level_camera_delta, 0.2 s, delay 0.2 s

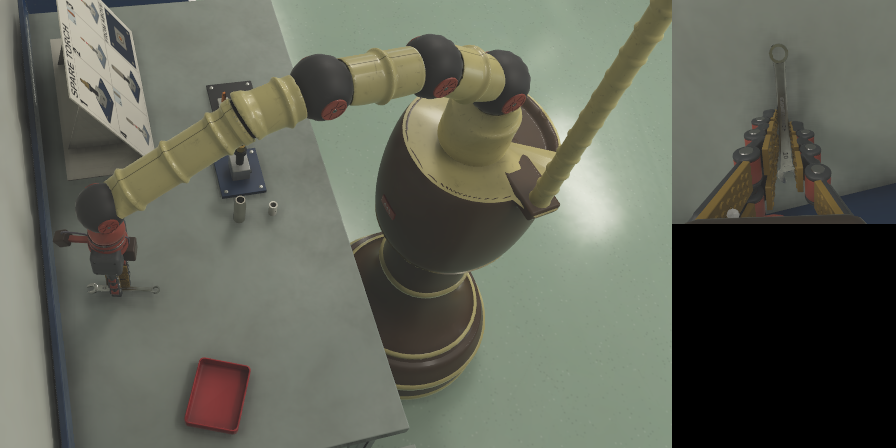R -231 1393 702, 0 100 0, 2 0 -100, 11. Base. Camera 1432, 12 84 53, 99 -14 0

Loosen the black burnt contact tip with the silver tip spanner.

R529469565500576499489 B500500500
